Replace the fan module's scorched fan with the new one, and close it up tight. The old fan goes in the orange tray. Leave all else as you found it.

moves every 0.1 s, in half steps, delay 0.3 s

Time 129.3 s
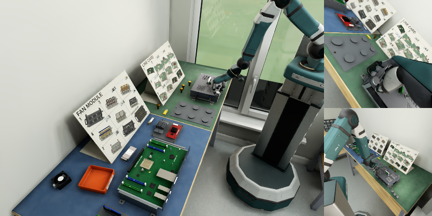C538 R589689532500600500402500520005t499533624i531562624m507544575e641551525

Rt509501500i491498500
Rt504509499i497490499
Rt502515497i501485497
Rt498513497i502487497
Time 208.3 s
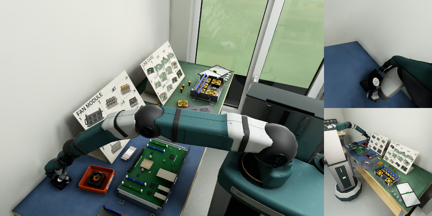C538 R388702386498600494405500530037t515511624i515583625m506544567e490602367

R504502502485524508500
R503502504484524510500m500501498
R503502504484524510500
R503502504484524510500
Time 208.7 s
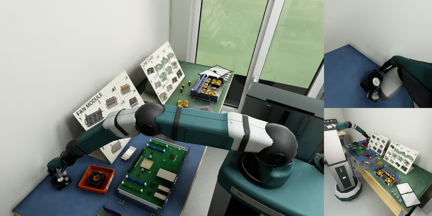C538 R388702386491598483412500547037t514511624i515583625m507544565e490601368

R504502502483522512500
R504502502485522513500
R504502502484522514500
R504502502484520514500
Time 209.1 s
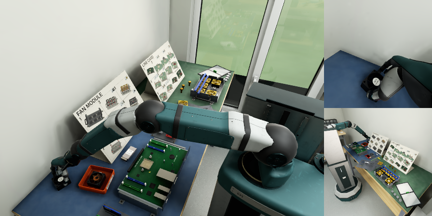C538 R388702386479594473421500562038t514511624i515583625m507545563e491599368

R504502502487518514500
R504502502490512511500
R502502501495508506500
hold
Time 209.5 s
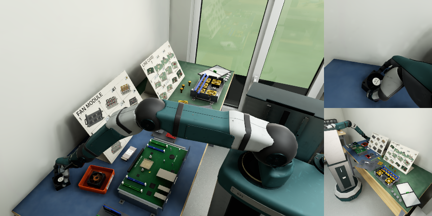C538 R388702386465588467432500573038t514511624i515583625m507545563e491597369

hold
R501500498500500500500
hold
Rt501505500i501494500
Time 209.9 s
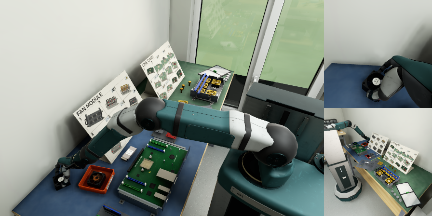C538 R388702386461586466434500575038t515511624i515583625m507545563e491597369

Rt499500500i500499500
Rt500498500i500502500
Rt500496500i500504500
Rt500494500i500506500m500499503
Rm500499506
Ri500502500
Rm500500506
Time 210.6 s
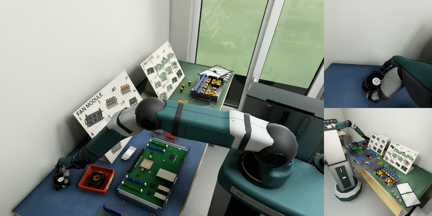C538 R388702386461586466434500575044t514507624i515588625m507545564e491597369

R500488500t500497500i500502500m500500505
R499466502503498499500m500500505
R498462499508490493500i500502500
R496474498514482485500
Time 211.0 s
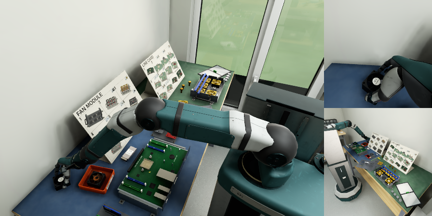C538 R388701386461586466434500575048t515504624i515590625m507544571e491596369

R495488497518478482500
R495496497519474483500
R496498498519472485500
R497498496520472485500
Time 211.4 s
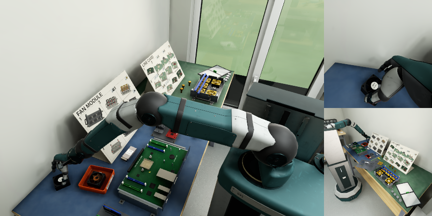C538 R388696386473592470426500567051t515502624i515592625m506544574e492592368

R497498496520472487500
R497500496519472489500
R497500496520470490500
R497498496520470492500
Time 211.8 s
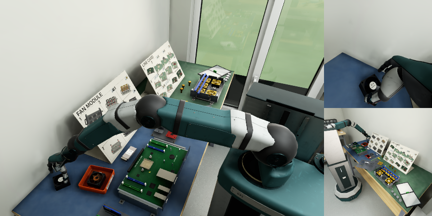C538 R388696386489598481413500550051t515502624i515592625m506544574e491595368

R497498496521470493500
R498500495521470494500
R498500495521470494500
R500500496521470497500
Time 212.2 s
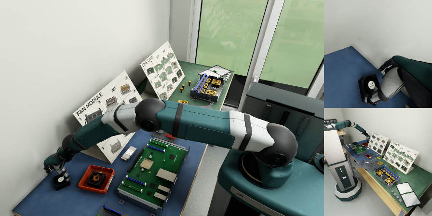C538 R388696386498600495404500529051t515502624i515592625m506544574e490597367

R501500494521470497500
R501500494522470500500
R500500496524470501500
R502500496524470501500
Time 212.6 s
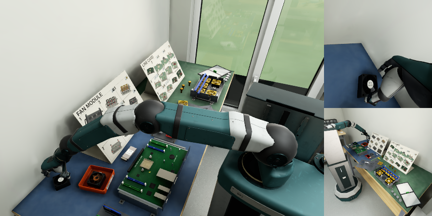C538 R388696385501599512400500506051t515502624i515592625m506544574e490597366

R502502496523472502500
R502502496524472505500
R504500495524472505500
R504500495523474507500
